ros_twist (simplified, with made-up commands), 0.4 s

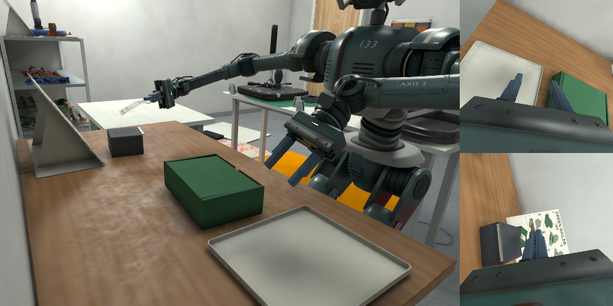R 596 -474 185, 83 55 -11, 14 -1 99, 0. L 508 234 165, 74 0 -68, 18 -96 20, 55. Base. Camera 859 675 399, -44 -83 -34, -89 46 3

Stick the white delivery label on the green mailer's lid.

right_twist: {linear: {x: 0.040, y: 0.116, z: -0.037}, angular: {x: 0.00, y: 0.05, z: 0.04}}
right_gripper: {position: 0.000}
left_twist: {linear: {x: 0.000, y: 0.000, z: 0.000}, angular: {x: 0.00, y: 0.00, z: 0.00}}
left_gripper: {position: 0.055}
cmd_vel: {linear: {x: 0.000, y: 0.000}, angular: {z: 0.000}}
